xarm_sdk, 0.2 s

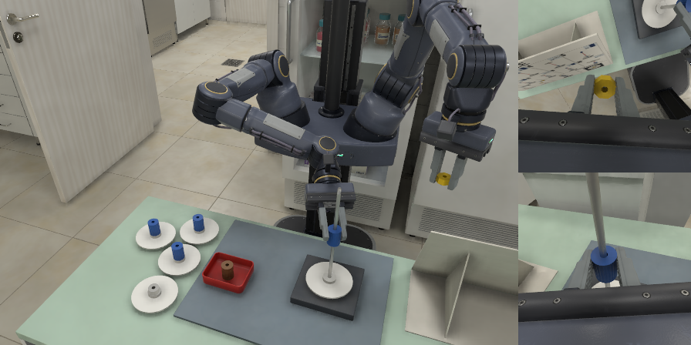R 601 121 191, 87 31 -38, 34 -94 0, 28. L 567 312 356, 0 0 -100, -43 -90 0, 25. Base. Camera 1296 189 824, -78 -27 -56, -32 95 -2
right.set_servo_cartesian([600.9, 121.2, 190.9, -179.9, -67.9, 19.5])
right.set_gripper_position(216)
left.set_servo_cartesian([566.6, 311.8, 356.4, -179.8, 0.0, -25.3])
left.set_gripper_position(192)
base.move(0.0, 0.0, 0.0)

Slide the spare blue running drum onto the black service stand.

right.set_servo_cartesian([600.9, 120.8, 136.0, -179.4, -67.4, 19.1])
right.set_gripper_position(0)
left.set_servo_cartesian([566.7, 311.8, 356.0, -179.8, 0.1, -25.3])
left.set_gripper_position(0)
